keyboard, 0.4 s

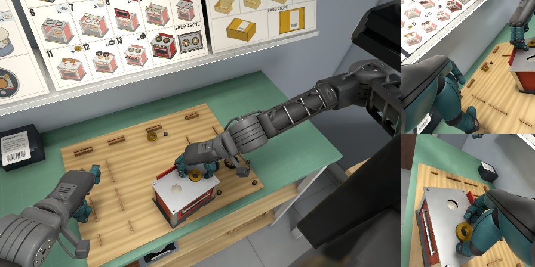R 41 657 365, -2 100 1, -99 -2 11, 50, tips 15 14 124, 24 79 126, 6 78 126, -10 40 65. L -199 586 256, 3 96 26, -11 26 -96, 32, tips 15 -14 108, 15 -79 109, 6 -43 74, -10 -40 66. Base. Camera 798, 7 79 61, 100 -9 0

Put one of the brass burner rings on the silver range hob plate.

R> a1 r19 w1 z9 thumb -1 -4 0 index 0 1 -1 middle 0 3 -1
